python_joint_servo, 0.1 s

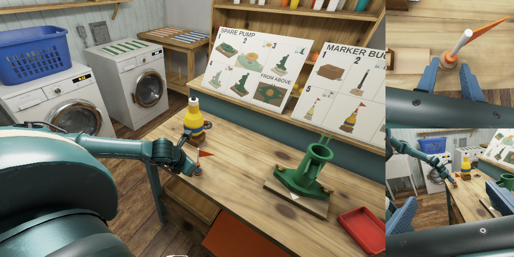R joints -19 30 42 124 -52 90 -68, 287 -269 315, 26 96 -7, 96 -24 16, 110. L joints 22 67 -53 115 -148 45 45, 447 297 56, 57 -13 -81, -22 -98 0, 34. Torso joints 482. Base. Head 36 40. Camera 98 50 600, 62 45 -64, 59 -81 0
right.servo_j([-0.330, 0.531, 0.729, 2.167, -0.913, 1.579, -1.180])
right.gripper.move(0.110)
left.servo_j([0.379, 1.177, -0.933, 2.002, -2.589, 0.786, 0.782])
left.gripper.move(0.034)
torso.move(0.482)
base.move(0.000, 0.000, 0.000)
head.move(0.628, 0.698)

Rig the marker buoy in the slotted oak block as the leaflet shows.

left.servo_j([0.414, 1.119, -0.938, 1.937, -2.569, 0.795, 0.736])
